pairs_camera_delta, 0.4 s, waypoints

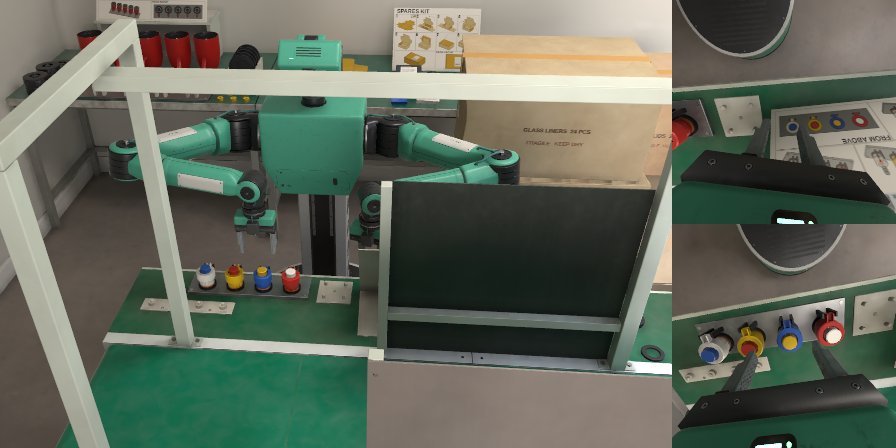R -225 71 1944, 2 84 55, 100 4 -9, 80. L 100 103 1941, 2 83 56, 94 18 -29, 40. Base. Camera 1293, -2 -83 -56

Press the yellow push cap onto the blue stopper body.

R: position x=-8 y=-46 z=-13 rotation rx=+0.2 ry=+0.0 rz=+0.1 | L: position x=+0 y=+0 z=+0 | base forward=+0 left=+0 turn_left=+0.0
